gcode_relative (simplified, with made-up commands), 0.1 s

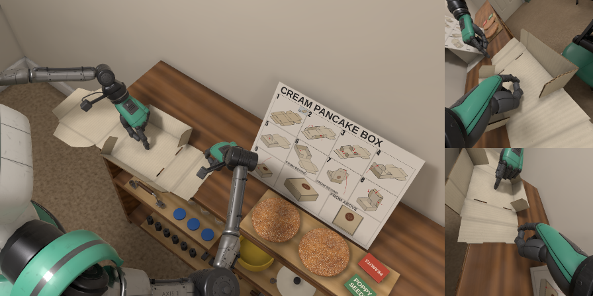R 571 -135 799, 0 0 -100, 46 89 0, 0, tips 33 78 94, 30 108 122, 5 40 64, -10 38 59, -22 37 55. L 524 170 778, 1 10 -99, -4 99 10, 0, tips 33 -78 94, 29 -110 121, 5 -40 64, -10 -38 59, -22 -37 55. Base. Camera 13 -578 1948, 45 35 -82, 61 -79 0

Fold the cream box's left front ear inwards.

T1 G91 G1 X-12.1 Y3.9 Z12.3 A0.0 B-0.1 C2.7 S0.0
